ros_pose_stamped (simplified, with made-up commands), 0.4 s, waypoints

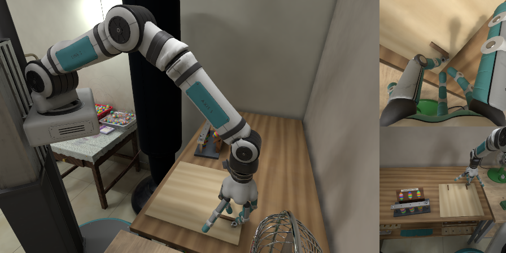R 499 -454 65, 0 1 -100, 44 -90 -1, 22, tips 0 -19 146, 113 -36 129, 11 15 146, -11 16 147, -113 -37 129. Camera 169 -811 612, 38 80 -46, 90 -43 1
pose: {position: {x: 0.4985, y: -0.4539, z: 0.0647}, orientation: {x: -0.974, y: -0.227, z: -0.002, w: 0.004}}
gripper: {position: 0.0218}
thumb: {thumb_x: 0.0000, thumb_y: -0.0190, thumb_z: 0.1460}
index: {index_x: 0.1127, index_y: -0.0365, index_z: 0.1293}
middle: {middle_x: 0.0107, middle_y: 0.0151, middle_z: 0.1463}
ring: {ring_x: -0.0113, ring_y: 0.0155, ring_z: 0.1465}
little: {little_x: -0.1132, little_y: -0.0370, little_z: 0.1288}

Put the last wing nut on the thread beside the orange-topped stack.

pose: {position: {x: 0.4969, y: -0.4575, z: 0.0244}, orientation: {x: -0.968, y: -0.252, z: 0.000, w: 0.002}}
gripper: {position: 0.0217}
thumb: {thumb_x: 0.0000, thumb_y: -0.0191, thumb_z: 0.1461}
index: {index_x: 0.1127, index_y: -0.0364, index_z: 0.1294}
middle: {middle_x: 0.0107, middle_y: 0.0141, middle_z: 0.1463}
ring: {ring_x: -0.0104, ring_y: 0.0145, ring_z: 0.1465}
little: {little_x: -0.1129, little_y: -0.0368, little_z: 0.1291}
